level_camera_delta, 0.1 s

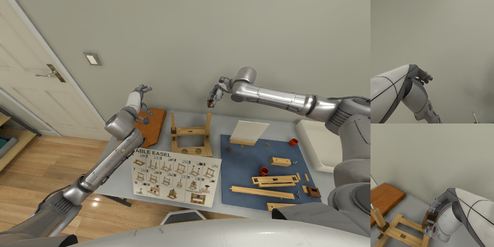R 144 523 563, -42 89 -18, -4 18 98, 28, tips 15 26 134, 26 70 135, 7 71 135, -11 47 60. L -174 462 505, 30 72 63, 14 62 -77, 104, tips 9 10 133, 25 -112 135, 6 -113 135, -11 -113 131. Base. Camera 825, 0 79 62, 100 0 0

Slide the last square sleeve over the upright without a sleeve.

R500505499500500500486t503529491i498485495m499486495r500500500 L500500500m500500500 B500500500
